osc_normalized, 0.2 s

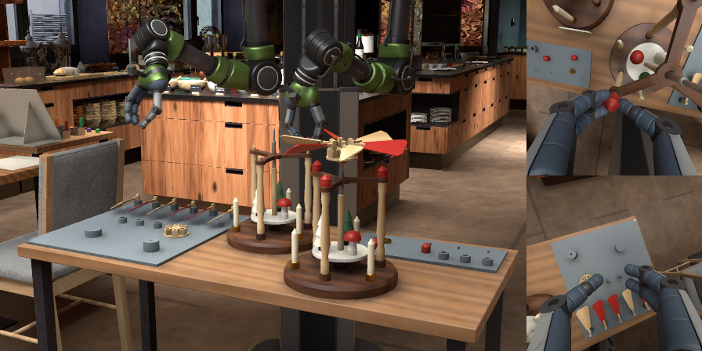R 292 -504 303, 16 -37 -91, -67 -72 17, 30, tips 0 -24 145, 12 23 147, -12 23 146. L 343 -69 254, 5 11 -99, -41 -90 -12, 10, tips 0 13 143, 12 -14 145, -12 -14 146. Base. Camera 2119 -200 539, -98 1 -21, 1 100 -1

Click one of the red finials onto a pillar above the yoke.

[0.000, 0.000, 0.000, 0.000, 0.000, 0.000, 0.53, 0.000, 0.000, 0.000, 0.000, 0.000, 0.000, 0.000, 0.000, 0.000, -0.005, -0.003, -0.001, 0.013, -0.014, 0.000, 1.00, 0.000, 0.000, 0.000, 0.000, 0.000, 0.000, 0.000, 0.000, 0.000, 0.000, 0.000, 0.000]
